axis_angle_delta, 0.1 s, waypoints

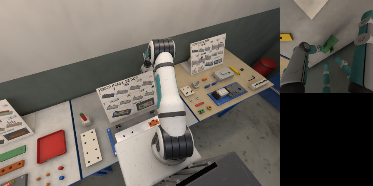R 703 -214 71, 17 -8 -98, 98 -7 17, 49, tips 0 -33 147, 113 -37 129, 20 27 146, -19 26 146, -113 -37 129. Base. Head -23 55. Camera 9 157 918, 52 -23 -82, -40 -92 0

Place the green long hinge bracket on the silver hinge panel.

position: 1.1 0.1 -4.0; rotation: 0.38 0.62 -0.69 0.9; gripper: 4.6; thumb: 0.0 0.4 0.0; index: 0.0 0.0 0.0; middle: -0.2 -0.2 0.0; ring: 0.1 -0.1 0.0; little: 0.0 0.1 0.0
base: 0.1 -0.1 0.0
head: 0.2 -0.2
